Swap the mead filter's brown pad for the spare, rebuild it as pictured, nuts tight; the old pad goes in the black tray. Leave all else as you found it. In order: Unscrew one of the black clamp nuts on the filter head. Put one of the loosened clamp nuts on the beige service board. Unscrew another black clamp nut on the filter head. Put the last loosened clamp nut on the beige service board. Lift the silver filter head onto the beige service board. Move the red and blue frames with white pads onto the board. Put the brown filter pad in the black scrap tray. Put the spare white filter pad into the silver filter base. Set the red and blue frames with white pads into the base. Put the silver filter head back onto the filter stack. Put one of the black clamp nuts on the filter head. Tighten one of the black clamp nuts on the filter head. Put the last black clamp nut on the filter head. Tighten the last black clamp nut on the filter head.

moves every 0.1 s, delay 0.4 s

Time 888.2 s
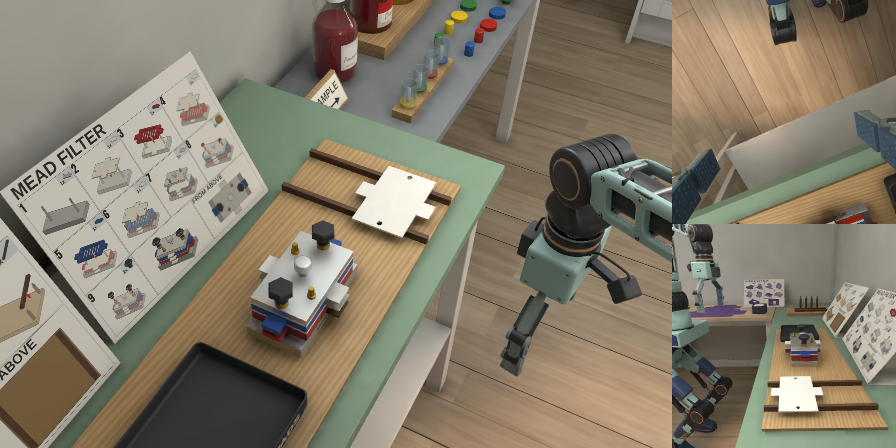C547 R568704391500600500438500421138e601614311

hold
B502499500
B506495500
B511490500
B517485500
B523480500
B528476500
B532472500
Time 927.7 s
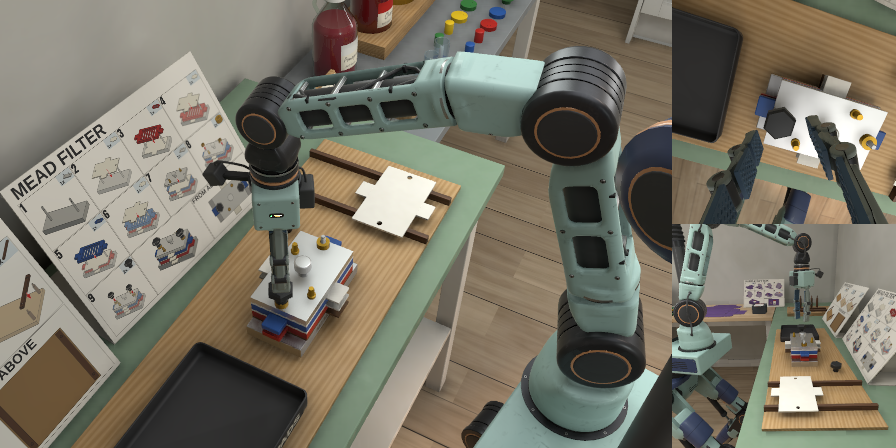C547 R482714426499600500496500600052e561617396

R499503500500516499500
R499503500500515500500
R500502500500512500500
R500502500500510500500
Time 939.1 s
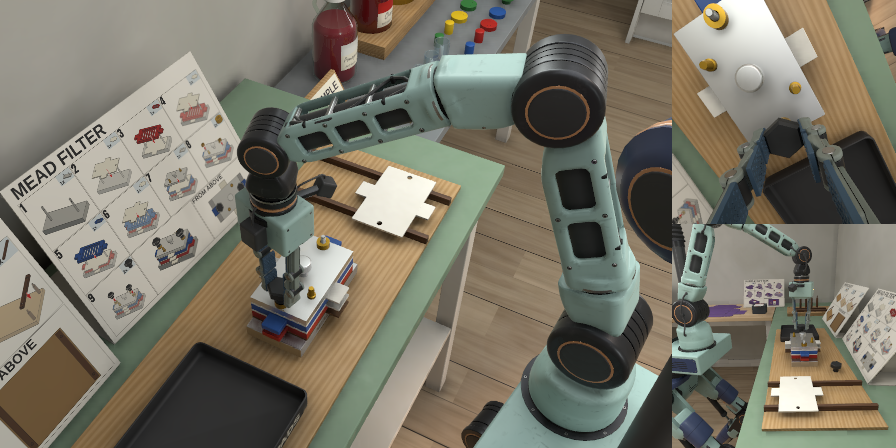C547 R481725426500600501587500450035e559619406

R500499501500443500500
R500499501500443500500
R500499501500443500500
R500499501500447500517
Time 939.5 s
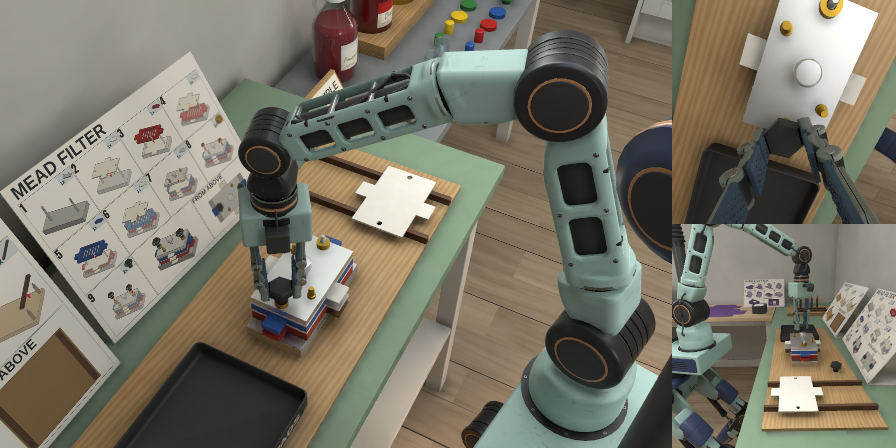C547 R481725426500600500594500534035e560620408

R500499501500467500500
R500500500500489500500
hold
hold
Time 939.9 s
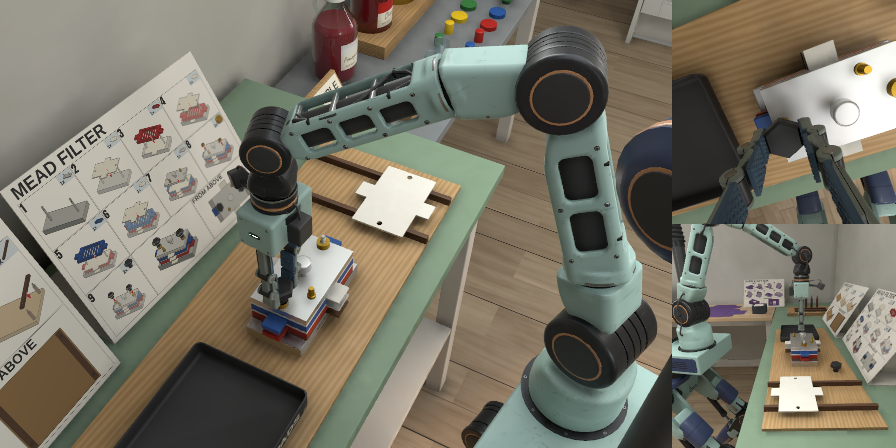C547 R481725426500600500536500593037e561620412

hold
R500500500500524500500
R500500500500548500500
R500500500500557500500
R500500500500556499500
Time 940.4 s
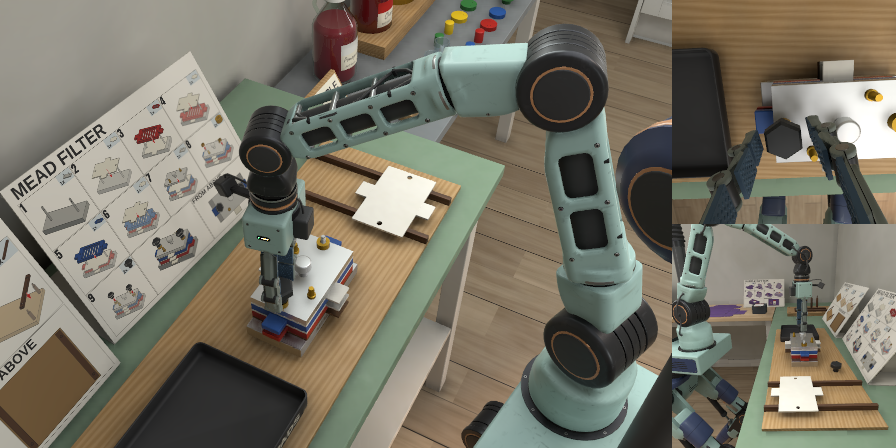C547 R481725426500600500527500596052e561620412

R500500500500557499500
R500500500500557500500
R500500500500556501500
R500500500500557500500
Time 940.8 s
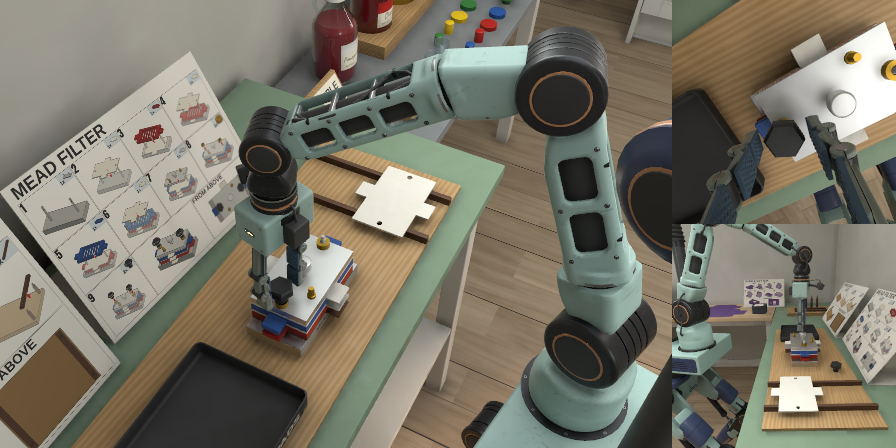C547 R481725426500600500582500558052e560620409

R500500500500556500500
R500500500500555500500
R500499500500557500500
R500500500500557500500
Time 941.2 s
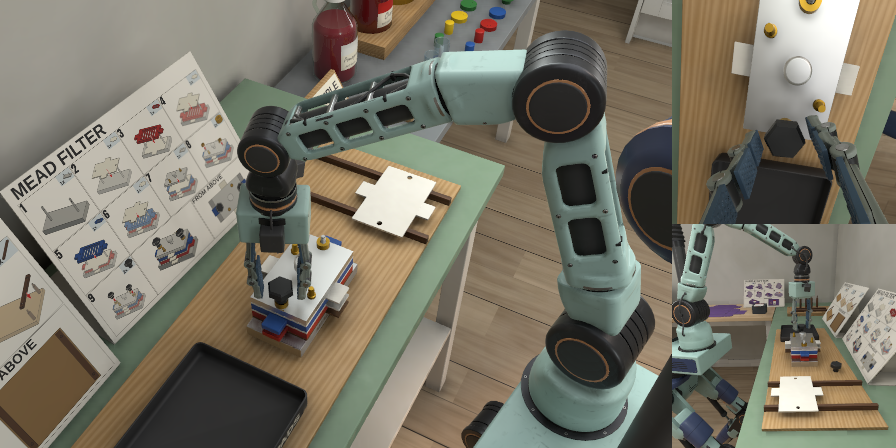C547 R481725426500600500597500474052e559619406

R500500500500556500500
R500500500500556500500
R500500500500557500500
R500500500500557500500
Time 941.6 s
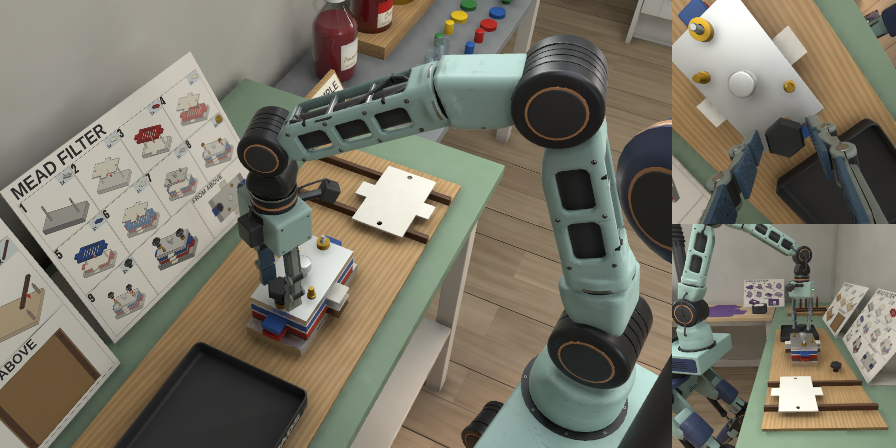C547 R481725426500600500544500410052e559619404

R500500500500556500500
R500500500500556500500
R500500500500556500500
R500500500500552500460
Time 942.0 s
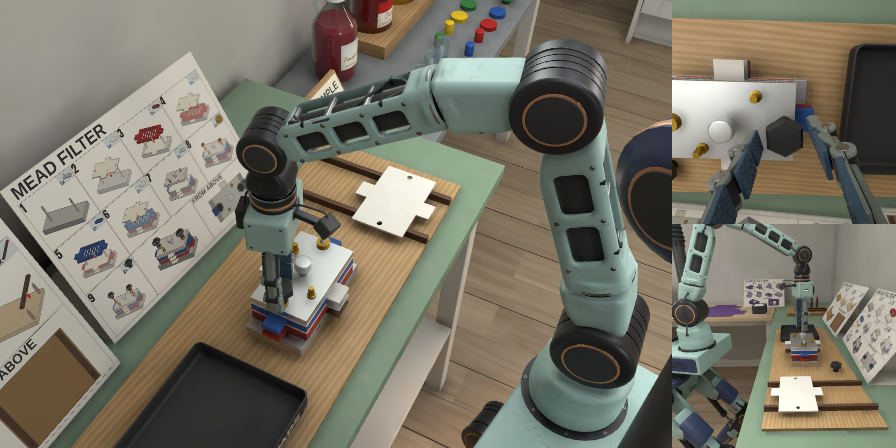C547 R481725426500600501460501408052e558619401

R500500500500532500460
R500500500500510500460
R500500500500501500460
R500500500500500501490
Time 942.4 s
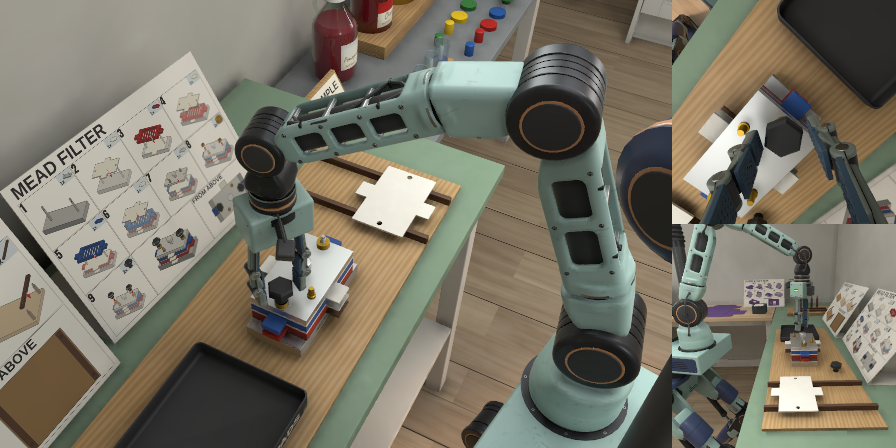C547 R481725426501600501404501470052e557619399

R500500500500500501490
R500500500500496500490
R500500500500476500500
R500500500500454500500
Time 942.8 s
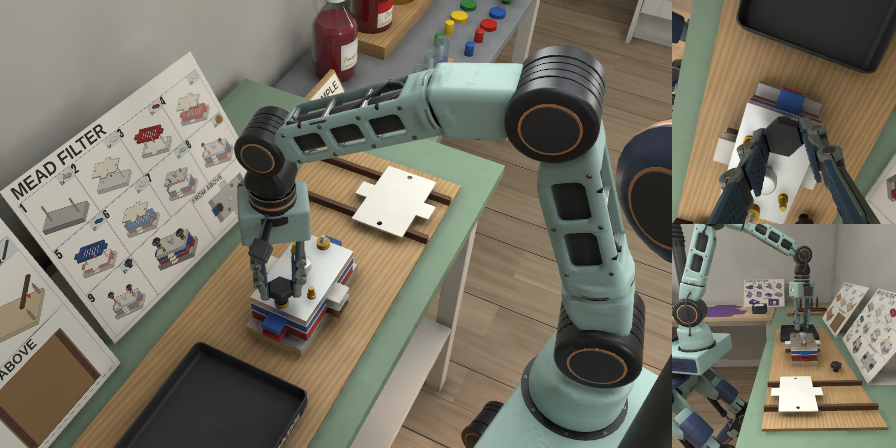C547 R481725426501600500401501489035e557619399

R500500500500445500500
R500500500500444500500
R500500500500445500500
R500500500500443500500
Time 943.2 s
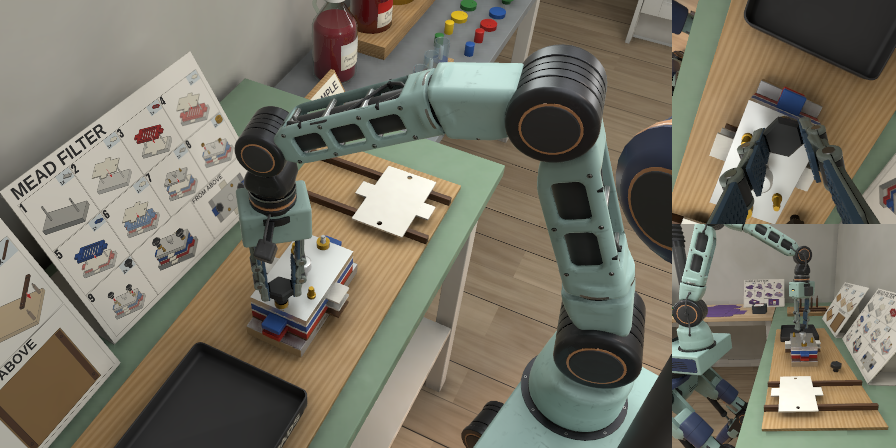C547 R481725426501600501407501464035e557619400

R501500500500442500500
R501500500500444500500
R501500501500444499500
R501500501500443499500
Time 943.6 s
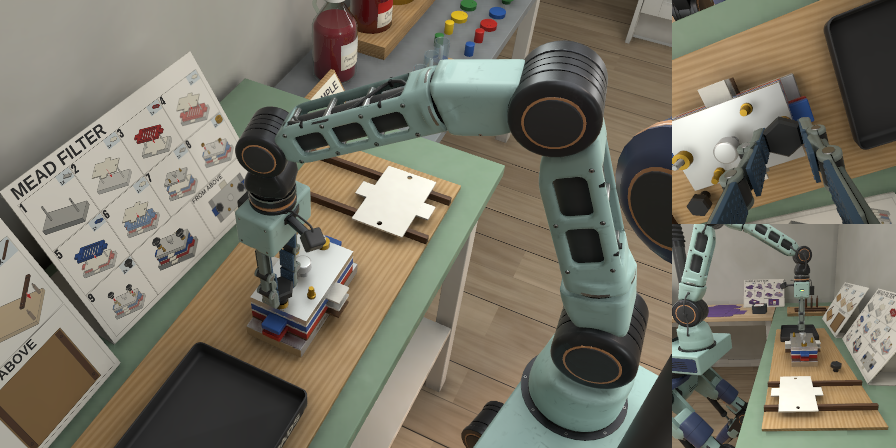C547 R481725426500600501466501406035e558619402

R501500501500444499500
R500500501500443499500
R500500502500444499500
R500500502500444499500
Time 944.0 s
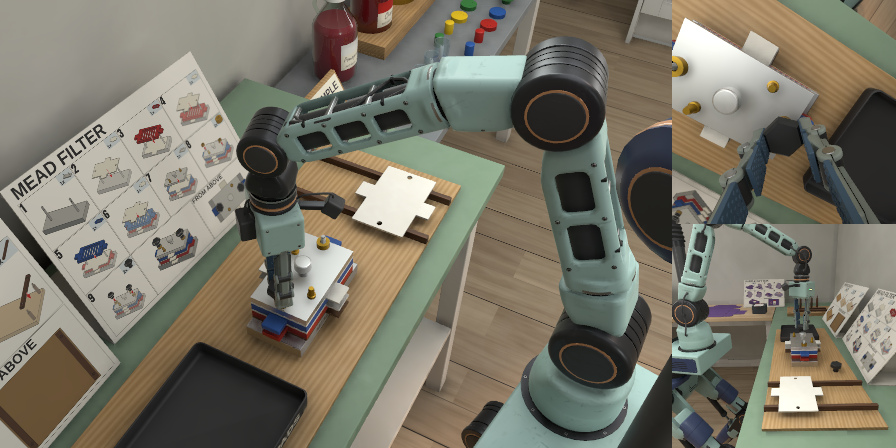C547 R481725426500600500550500413035e559619404

R500500502501443499500
R500500502501443499500
R500500502501444499500
R499500502501444500500
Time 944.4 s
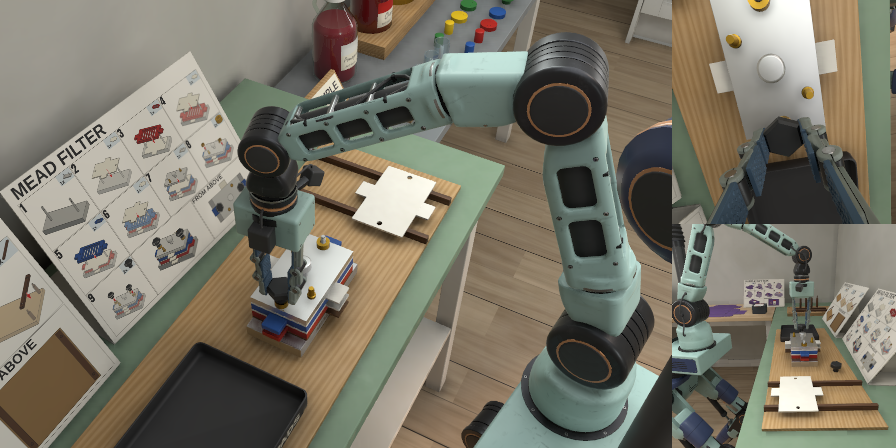C547 R481725426500600500598500481035e560619407

R499500502501444500500
R499500502501447500517
R499500502501467500500
R499500501501489500500
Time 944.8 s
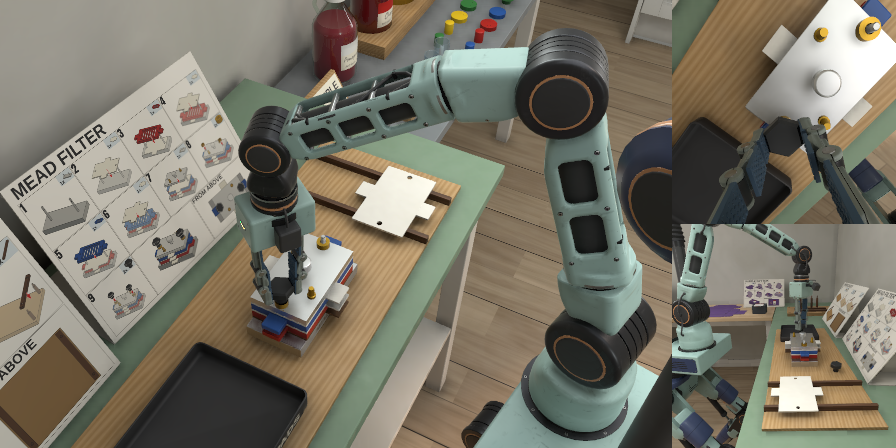C547 R481725426500600500578500563035e561620410

hold
hold
R500500500500501500500
hold
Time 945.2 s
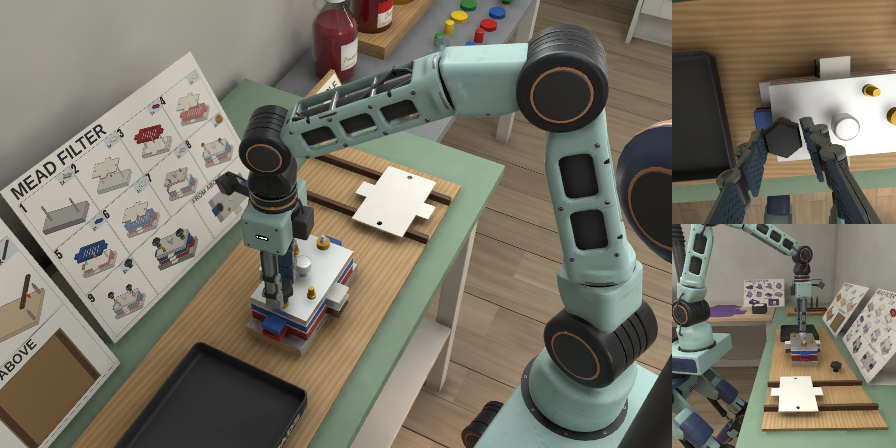C547 R481725427500600500527500596050e561620412

hold
R500500500500525500500
R500500500500549500500
R499500500500557500500
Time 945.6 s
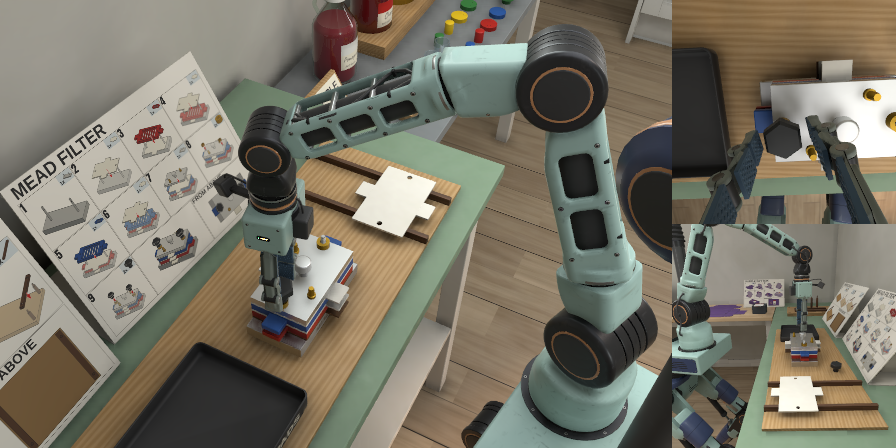C547 R481725426500600501527499596052e561620412

R499500500500558500500
R500500500500558500500
R500500500500557501500
R500500500500558500500
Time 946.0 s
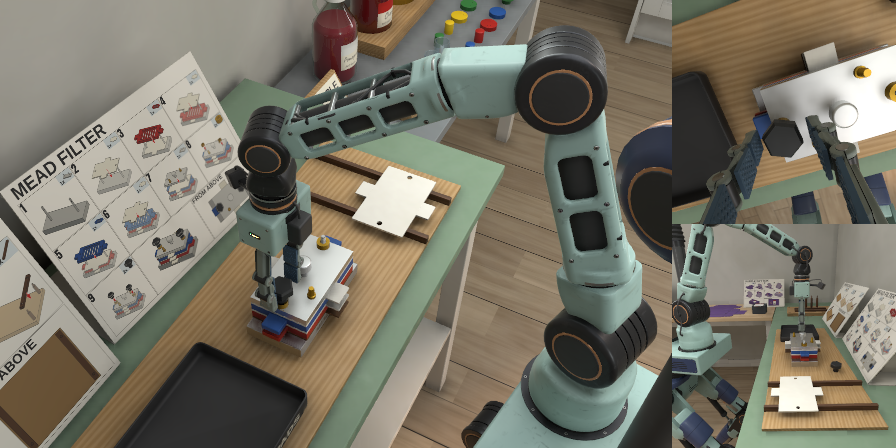C547 R481725426501600500568499573052e560620410

R500500499500557500500
R500500499500557500500
R501499500500558500500
R500500501500559500500
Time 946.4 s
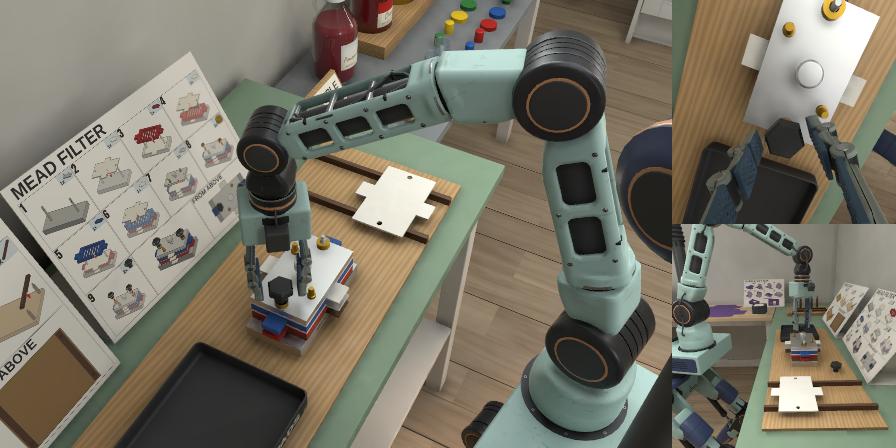C547 R481725426500600500600500492052e559619407

R500500500500558500500
R500500500500558500500
R500500500500559500500
R500500500500558500500
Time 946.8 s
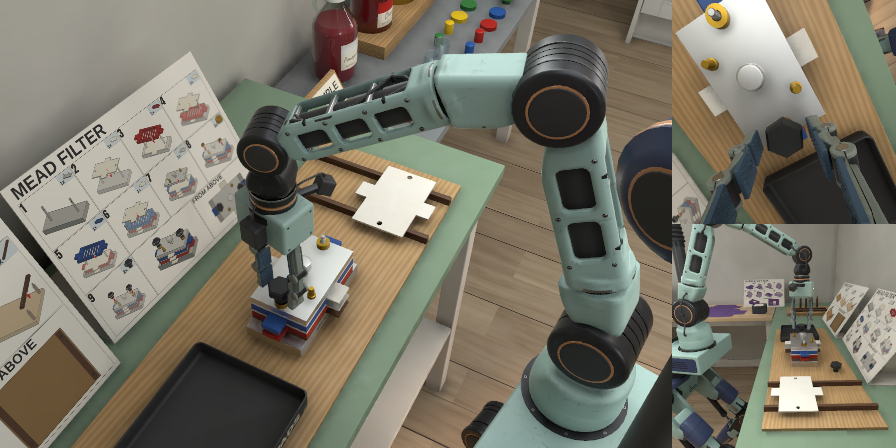C547 R481724426500600500557500418052e559619404

R500500500500558500500
R500500500499558500500
R500500500499559500500
R500500500500557500500
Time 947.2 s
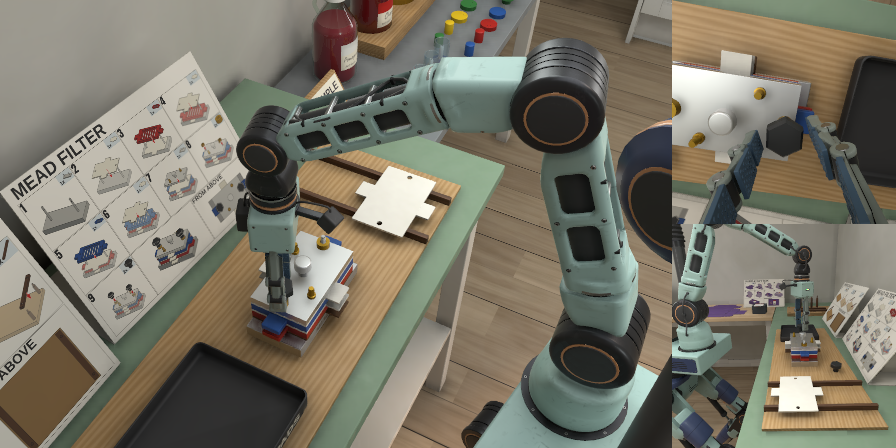C547 R481725426500600500472500404052e558619402

R500500500500557500500
R500500500500558500500
R500501500500558500500
R500501500500557500500
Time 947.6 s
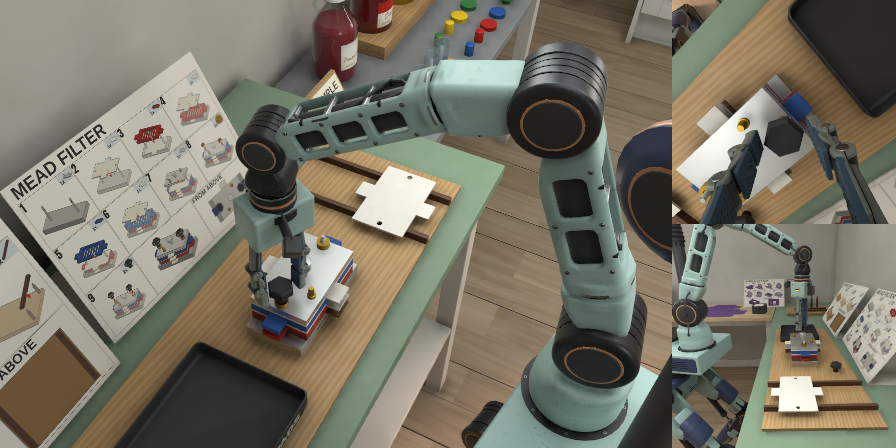C547 R481724426500600500408500462052e557619400

R500500500500553500460
R500500500500533500460
R500500500500511500460
R500500500500501500461
